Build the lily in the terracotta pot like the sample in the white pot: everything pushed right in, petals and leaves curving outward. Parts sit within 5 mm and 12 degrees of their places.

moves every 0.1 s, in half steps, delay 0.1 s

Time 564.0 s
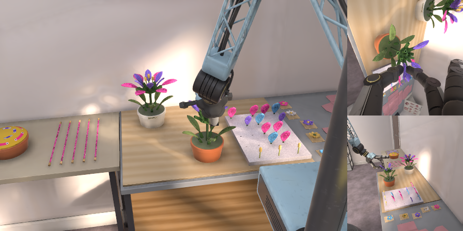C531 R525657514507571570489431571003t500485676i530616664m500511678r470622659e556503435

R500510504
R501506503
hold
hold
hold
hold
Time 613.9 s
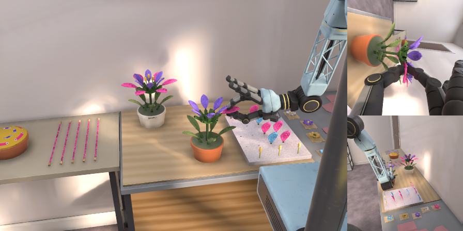C531 R547668533402517504483402495003t500486676i530622659m500512678r470617664e620548492

Rm500499500r500503498
Rt500499500m500499500r500501500
Rm500501500
hold
Rt500498500m500502500
Rm500502500
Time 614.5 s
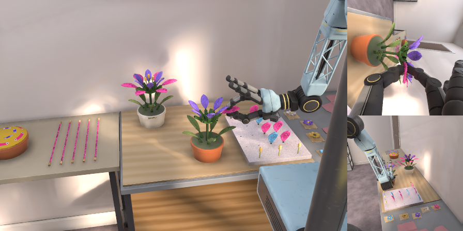C531 R547668533402517504483402495005t500485676i530622659m500513678r470617664e620548492

Rt500495500m500505500
Rt500495500i500501499m500505500r500505496
Ri500502498r500506495
Rt500497500r500506495
Ri500503497r500505496
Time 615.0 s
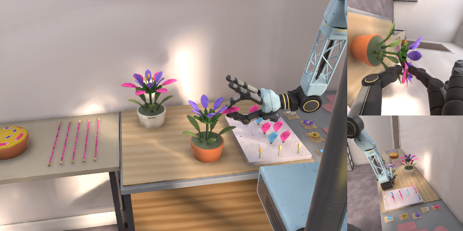C531 R547668533402517504483402495014t500481676i530622659m500518678r470618663e620548492

Rr500503497
R502500501i500504496
R509498500r500503497
R518498499r500504496
R531496499i500505496
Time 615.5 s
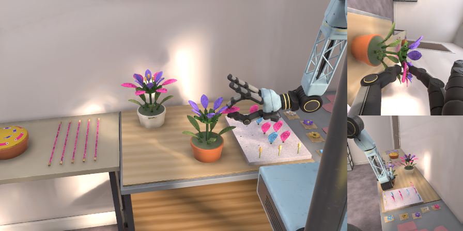C531 R548668533402517504483402495017t500479676i530622660m500519678r470621660e620548492

R538498499
R539496500i500503497r500503497
R533498499
R521498498
R510500498
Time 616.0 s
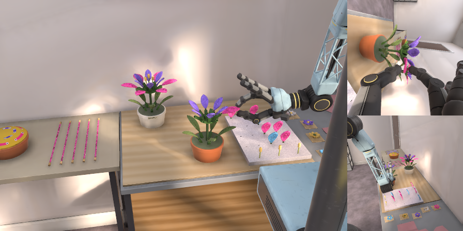C531 R557667533402517504483402495017t500479676i530625657m500519678r470621661e624547491

Rr500503497
R502500501
hold
Rr500503497
R508498501499502497500
R524496504495508491500r500503497
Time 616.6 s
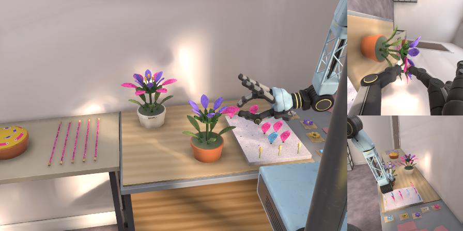C531 R558667533402517504483402495017t500479676i530625656m500519678r470619662e625547491

R532496512491520481500r500506494
R528494526484536467500
R512494542478548460500
R497496556475556458500
R489502565472560459500
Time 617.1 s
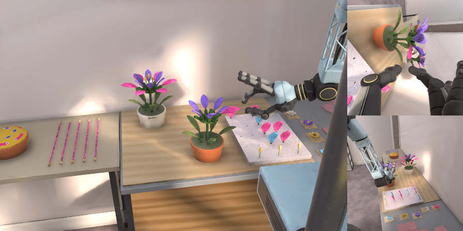C531 R564666540413541526462409516017t500479676i530625656m500519678r470619662e620533482

R482504571472562459500
R477506573475562463500
R473512571476562465500
R473518571476560465500
R474524569478560466500
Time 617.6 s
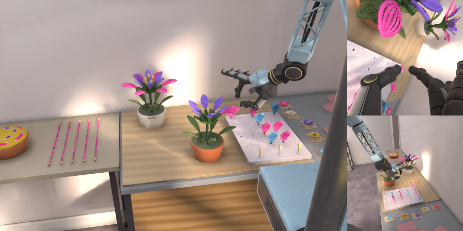C531 R559669559452573549457432559017t500479676i530625656m500519678r470619662e598518471

R474530567481558468500
R477540562483556469500
R480548559486554468500
R481554553489544471500
R486556546493532477500
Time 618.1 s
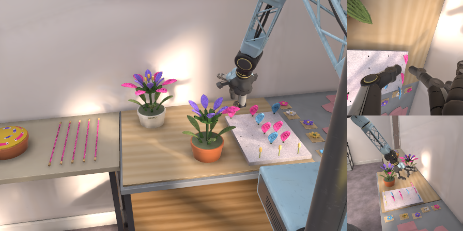C531 R555680576499588548478453586017t500479676i530625656m500519678r470619662e574525473

R495548535497518488500
R500536524501508494500
R501520513
hold
hold
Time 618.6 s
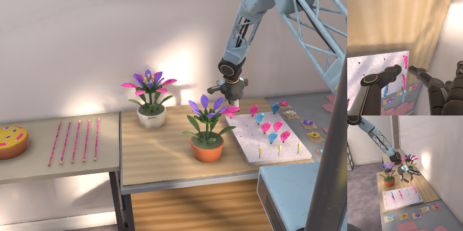C531 R554689582511589545485457589017t500479676i530625656m500519678r470619662e562539479

hold
R500500500
hold
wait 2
R502508505
R501520512
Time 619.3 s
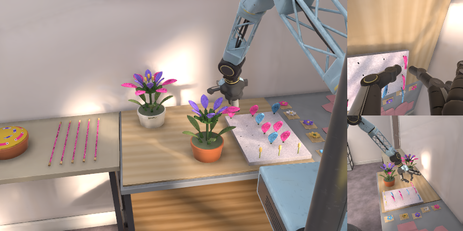C531 R554689582511589545485457589017t500479676i530625656m500519678r470619662e561539479

R503532517
R504536519
R506536522
R504536519
R503526517
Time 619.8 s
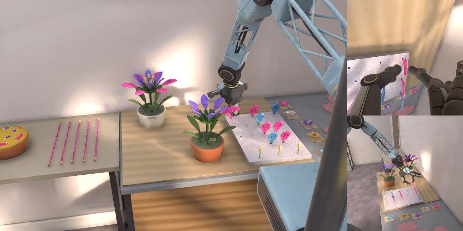C531 R555697587512589545485457589017t500479676i530625656m500519678r470619662e561546484

R502518510
hold
hold
R500500500
hold
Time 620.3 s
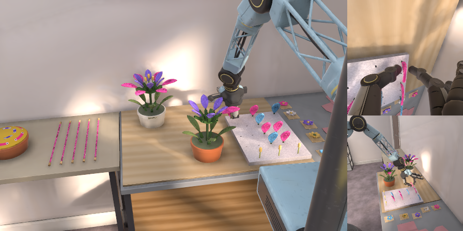C531 R556701589511589545485457589017t500479676i530625656m500519678r470619662e561550486

Rt500502500m500498500
Rt500505500m500494500
hold
Rt500505500m500494500
Rt500505500m500494500
Rt500505500m500494500
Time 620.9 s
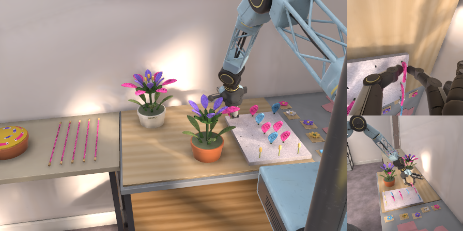C531 R556701589511589545485457589006t500484676i530625656m500513678r470619662e561550486

Rt500501500m500499500
Ri500498502m500498498r500505496
Ri500497503m500498498r500504496
Rt500501499i500496503r500503497
Ri500497503
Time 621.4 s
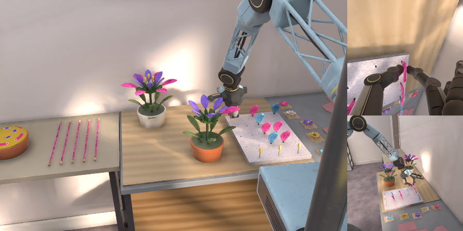C531 R556701589511589545485457589004t500485676i530623658m500512678r470620661e561550486

hold
hold
R500490500i500500499
R500480500
R500464500
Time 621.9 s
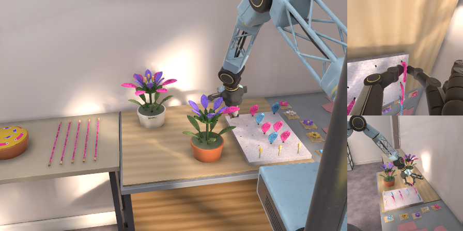C531 R556700589511589545485457589003t500485676i530620661m500512678r470617663e561550486

R500452500
R500438500
R500434500
R502442501
R502460501
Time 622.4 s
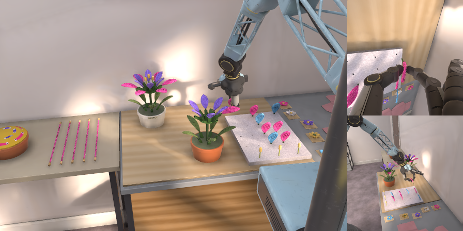C531 R556687589511588545485456589003t500485676i530617664m500511678r470617663e566541482

R500482500
hold
hold
R500486500489502500500
R498468499478506499500
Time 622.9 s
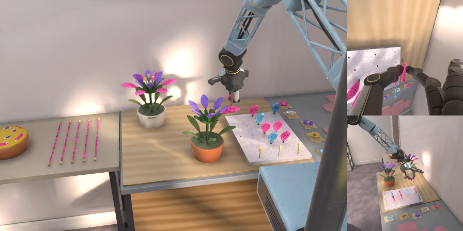C531 R556682589511589545485457589003t500485676i530617664m500511678r470617663e568538481

R498452499466512498500m500499500e548506519
R492448492459516495500e516520518
R484442486458518492500e479528513
R481430474462520483500e437528498
R475416463467524475500r500505496e407528487
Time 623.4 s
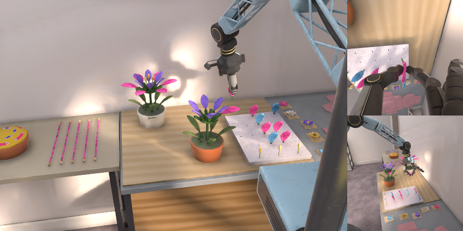C531 R555669586520597513496487599003t500485676i530617664m500512678r470617663e574540485

R463410451483524464500e396508463
R461410441501522459500e396486443
R463420435518518460500e403462422
R467432437531512464500e410452412
R469446441536508468500
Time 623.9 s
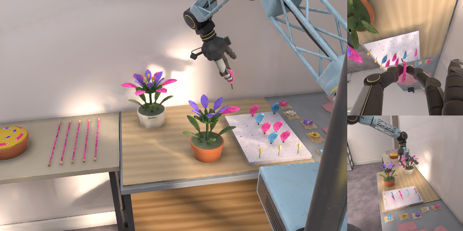C531 R547648572548588505512488598003t500485676i530617664m500512678r470622659e551538473

R471456443538504473500
R473464447540502478500
R473468447541500481500
R475472447541500486500
R473476447542498488500
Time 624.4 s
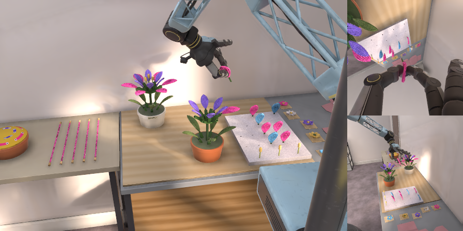C531 R540637559564570531510452587003t500485676i530617664m500512678r470622659e533527449

R475480447542496490500
R475482447542494494500
R475486447540494498500
R476490446539494500500
R475492443541492501500
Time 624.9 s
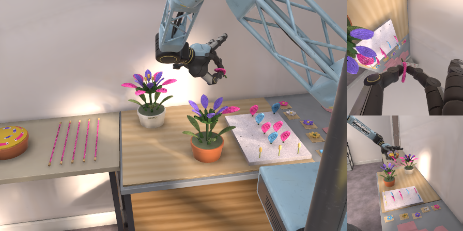C531 R534633547565553554505425566003t500485676i530617664m500512678r470622659e519524424

R473496442540490504500e448518400
R472500440538490508500
R474504440537490510500
R466512424535488511500
R453522403527488512500
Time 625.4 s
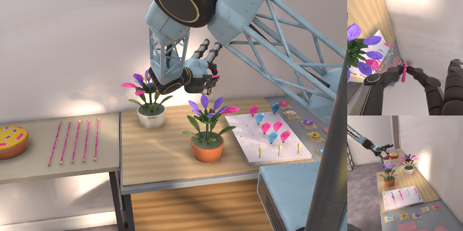C531 R527632531556532576507406534003t500485676i530617664m500512678r470622659e505530398

R449538394517492510500
R451552399507498503500e480530432
R454574412e477538457
R462590424e470554469
R474594449e463566484
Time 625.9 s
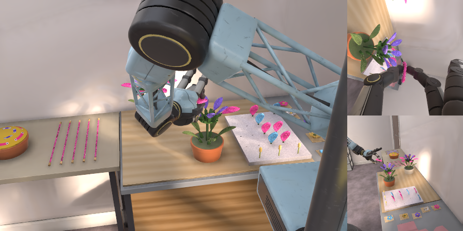C531 R514646505550526582510404524003t500485676i530617664m500512678r470622659e498539375

R486586478e464564502
R498564504
R504540515
R506518511
hold
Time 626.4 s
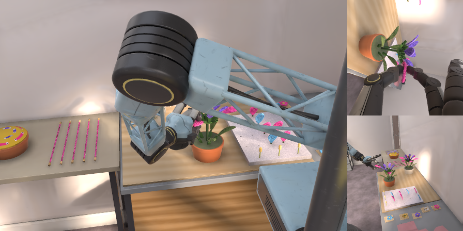C531 R511662502551526582510404524003t500485676i530617664m500512678r470622659e490554374

R502500501
hold
hold
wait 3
R503502503
R505504509
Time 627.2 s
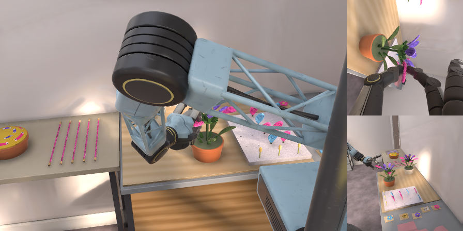C531 R511663502551527582510404525003t500485676i530617664m500512678r470622659e489555374

R505504509
R503504508
R502504505
R504504506
R503504508
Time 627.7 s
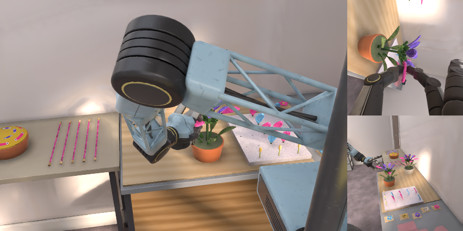C531 R512664504551527582510404525003t500485676i530617664m500512678r470622659e489556376

R505504509
R502504505
hold
R500500500
hold
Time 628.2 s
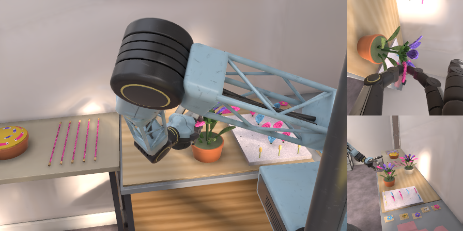C531 R513665506551527582510404525003t500485676i530617664m500512678r470622659e488557376

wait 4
R504504506
R506508511
R507508514
R504506511
R502504505
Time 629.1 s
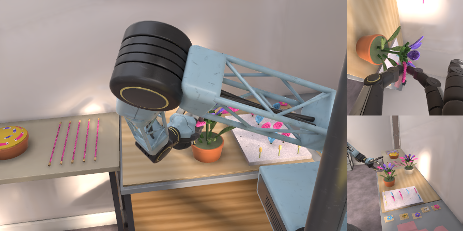C531 R514666508551527582510404525003t500485676i530617664m500512678r470622659e487559378

hold
hold
hold
Ri500503498m500499500
Rt500501500i500501500m500499500
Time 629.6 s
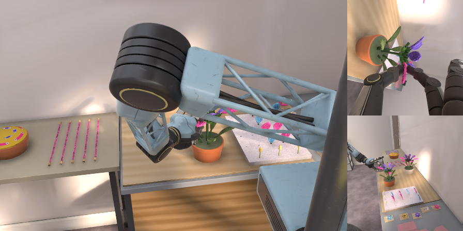C531 R514667508551527582510404525003t500485676i530617664m500512678r470622659e487560378

Rt500499500m500501500
hold
Rt500498500m500502500
Rt500498500m500502500
Rt500495500m500506500
Ri500505496m500506500r500501499
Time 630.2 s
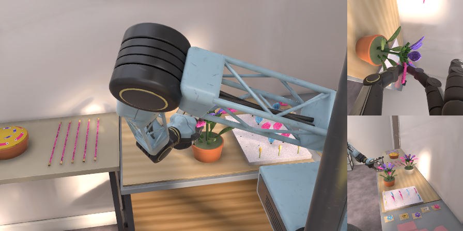C531 R514667508551527582510404525006t500483676i530616664m500513678r470622659e487560378

Ri500507494r500502498
Ri500506495
Ri500505496r500503497
hold
R499498497i500503497r500504496
